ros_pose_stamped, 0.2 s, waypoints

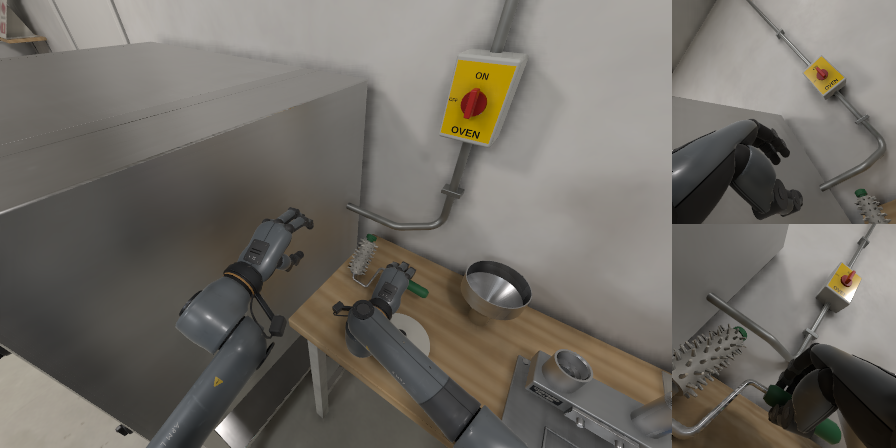R 659 -37 69, 75 -28 -59, 53 -27 81, 19, tips 17 25 124, 25 60 125, 6 60 125, -14 61 120. L 525 176 283, 79 -21 -57, -57 9 -82, 47, tips 17 -15 123, 26 -79 124, 6 -79 125, -13 -41 66. Base. Camera 134 18 670, 75 16 -64, 21 -98 0
right_pose: {position: {x: 0.6591, y: -0.0374, z: 0.0692}, orientation: {x: 0.749, y: 0.484, z: 0.269, w: 0.363}}
right_gripper: {position: 0.0189}
right_thumb: {thumb_x: 0.0172, thumb_y: 0.0248, thumb_z: 0.1235}
right_index: {index_x: 0.0247, index_y: 0.0603, index_z: 0.1246}
right_middle: {middle_x: 0.0056, middle_y: 0.0600, middle_z: 0.1245}
right_ring: {ring_x: -0.0139, ring_y: 0.0612, ring_z: 0.1203}
left_pose: {position: {x: 0.5246, y: 0.1757, z: 0.2832}, orientation: {x: -0.562, y: 0.686, z: -0.376, w: 0.268}}
left_gripper: {position: 0.0473}
left_thumb: {thumb_x: 0.0171, thumb_y: -0.0150, thumb_z: 0.1234}
left_index: {index_x: 0.0264, index_y: -0.0786, index_z: 0.1242}
left_middle: {middle_x: 0.0056, middle_y: -0.0791, middle_z: 0.1248}
left_ring: {ring_x: -0.0131, ring_y: -0.0406, ring_z: 0.0662}
base: {forward: 0.0000, left: 0.0000, turn_left: 0.000}

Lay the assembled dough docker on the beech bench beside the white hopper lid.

right_pose: {position: {x: 0.6595, y: -0.0376, z: 0.0626}, orientation: {x: 0.770, y: 0.493, z: 0.246, w: 0.322}}
right_gripper: {position: 0.0038}
right_thumb: {thumb_x: 0.0224, thumb_y: 0.0587, thumb_z: 0.1105}
right_index: {index_x: 0.0237, index_y: 0.0434, index_z: 0.1184}
right_middle: {middle_x: 0.0056, middle_y: 0.0498, middle_z: 0.1199}
right_ring: {ring_x: -0.0154, ring_y: 0.0598, ring_z: 0.1205}
left_pose: {position: {x: 0.5241, y: 0.1756, z: 0.2834}, orientation: {x: -0.562, y: 0.686, z: -0.376, w: 0.269}}
left_gripper: {position: 0.0477}
left_thumb: {thumb_x: 0.0172, thumb_y: -0.0147, thumb_z: 0.1234}
left_index: {index_x: 0.0263, index_y: -0.0788, index_z: 0.1242}
left_ring: {ring_x: -0.0133, ring_y: -0.0405, ring_z: 0.0663}
